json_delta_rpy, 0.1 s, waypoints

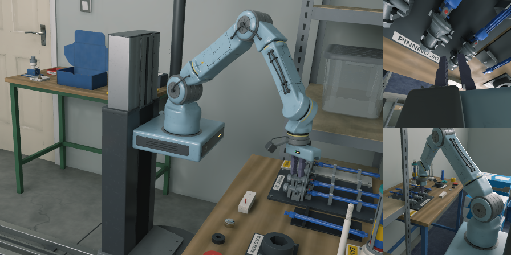R 551 -285 66, 9 -5 -100, 80 -60 10, 18. Base. Camera 639 -1493 566, -32 89 -31, 93 36 7

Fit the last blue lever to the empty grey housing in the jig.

{"arm": {"position": {"x": 6.7, "y": -25.4, "z": 0.1}, "rotation": {"roll": 2.4, "pitch": -1.8, "yaw": -8.5}}, "base": {"forward": -0.6, "left": 0.0, "turn_left": 0.0}}
